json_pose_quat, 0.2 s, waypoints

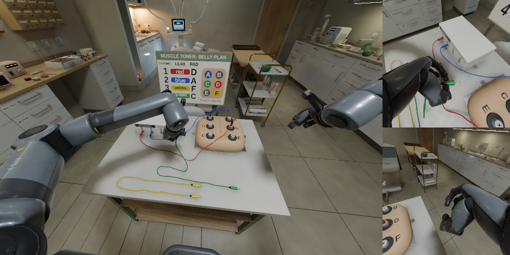R 577 -363 257, 38 27 -89, 65 -76 4, 9, tips 17 28 108, 26 64 108, 6 43 75, -13 40 66. L 569 111 145, 40 -41 -82, -13 -91 39, 0, tips 17 -34 108, 25 -56 109, 6 -45 64, -14 -42 56. Base. Head 6 42. Camera 133 8 594, 74 8 -67, 10 -99 0
{"right": {"position": [0.577, -0.363, 0.257], "rotation": [0.062, -0.910, -0.339, -0.231], "gripper": 0.009, "thumb": [0.017, 0.028, 0.108], "index": [0.026, 0.064, 0.108], "middle": [0.006, 0.043, 0.075], "ring": [-0.013, 0.040, 0.066]}, "left": {"position": [0.569, 0.111, 0.145], "rotation": [0.209, 0.954, -0.020, 0.212], "gripper": 0.000, "thumb": [0.017, -0.034, 0.108], "index": [0.025, -0.056, 0.109], "middle": [0.006, -0.045, 0.064], "ring": [-0.014, -0.042, 0.056]}, "base": [0.000, 0.000, 0.000], "head": [0.104, 0.733]}

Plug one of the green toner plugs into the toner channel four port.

{"right": {"index": [0.026, 0.063, 0.109]}, "left": {"position": [0.590, 0.153, 0.139], "rotation": [0.214, 0.949, 0.056, 0.225], "thumb": [0.019, -0.039, 0.106], "index": [0.025, -0.051, 0.106], "ring": [-0.013, -0.043, 0.056]}}
